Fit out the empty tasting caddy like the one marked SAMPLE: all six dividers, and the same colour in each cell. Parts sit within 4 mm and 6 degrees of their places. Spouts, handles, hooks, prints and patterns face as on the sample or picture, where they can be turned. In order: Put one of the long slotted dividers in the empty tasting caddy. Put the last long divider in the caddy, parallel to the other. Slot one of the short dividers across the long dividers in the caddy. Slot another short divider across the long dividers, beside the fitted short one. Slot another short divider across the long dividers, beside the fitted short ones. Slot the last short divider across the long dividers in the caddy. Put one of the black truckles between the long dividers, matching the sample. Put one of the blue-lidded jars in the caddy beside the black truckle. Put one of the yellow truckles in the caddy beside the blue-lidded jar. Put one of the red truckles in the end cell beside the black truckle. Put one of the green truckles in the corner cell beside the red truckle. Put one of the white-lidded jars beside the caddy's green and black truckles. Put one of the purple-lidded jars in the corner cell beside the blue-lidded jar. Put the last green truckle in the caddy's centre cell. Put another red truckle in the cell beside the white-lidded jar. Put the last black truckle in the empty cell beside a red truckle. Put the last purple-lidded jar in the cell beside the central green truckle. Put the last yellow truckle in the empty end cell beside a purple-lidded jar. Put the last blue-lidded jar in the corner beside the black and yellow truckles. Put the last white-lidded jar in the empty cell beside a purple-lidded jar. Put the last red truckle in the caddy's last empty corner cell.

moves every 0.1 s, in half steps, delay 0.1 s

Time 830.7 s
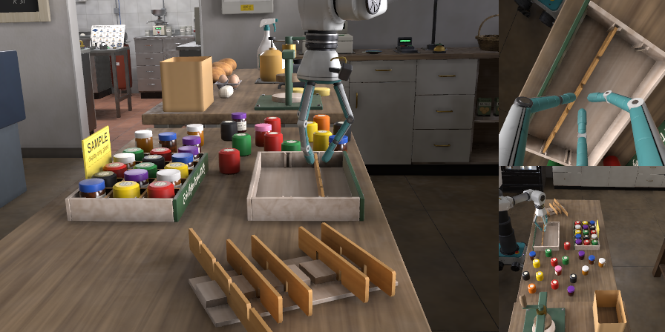C515 R532562509496600499400496507023t500482700i515509699m485509700e609473560

R441478345501482497500
R438490337501482497500e364536425
R439494335501480497500
R439496335502480499500
R439498335502480499500
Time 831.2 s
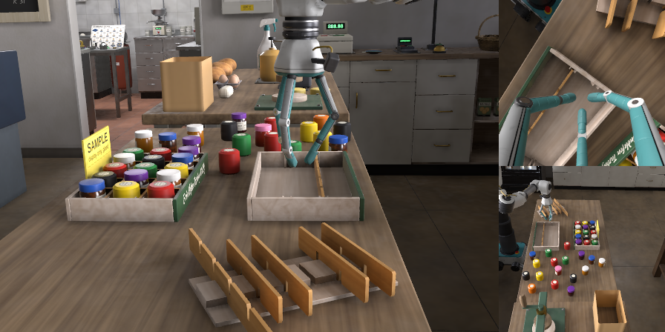C515 R520557480498600500400498494023t500482700i515509699m485509700e583479548

R438500335500480500500
R438502335500480500500e391516378
R440506337499480498500
R440508337500480500500
R440514337500480500500
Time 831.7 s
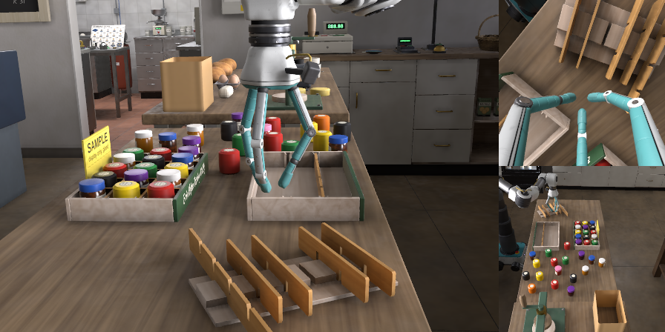C515 R508557448499600500402499480023t500482700i515509699m485509700e559484524

R441520338500480500500
R443526346500482500500e441506353
R450530361500484500500
R462528390500486500500
R473522423
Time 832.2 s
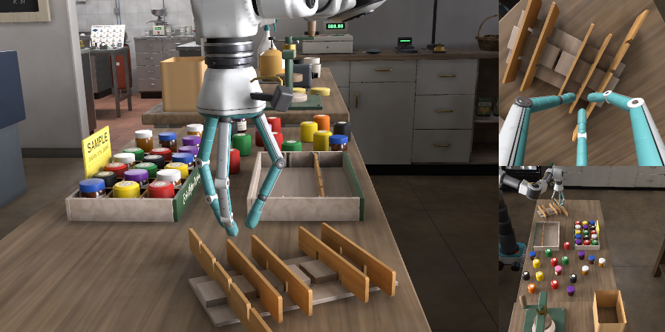C515 R496562417501600501405501468023t500482700i515509699m485509700e545486494

R486512456499494503500
hold
hold
hold
hold
